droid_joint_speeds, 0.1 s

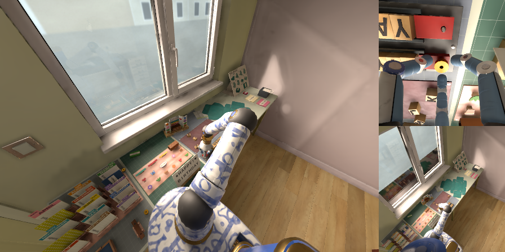R joints 87 57 35 107 -57 36 -77, 287 -378 795, 0 0 -100, 45 89 0, 35, tips 0 -25 146, 22 13 146, -22 13 146. Torso joints 580. Base. Head -46 44. Camera -3 92 1608, 50 -52 -69, -72 -69 0

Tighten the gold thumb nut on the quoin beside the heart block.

[0.17, 0.13, 0.23, 0.00, -0.28, 0.16, -1.49, 0.76, 0.000, 0.000, 0.000, -0.015, -0.009, 0.001, 0.000, 0.000, 0.000, 0.000, 0.000, 0.000, 0.00, 0.00, 0.00]
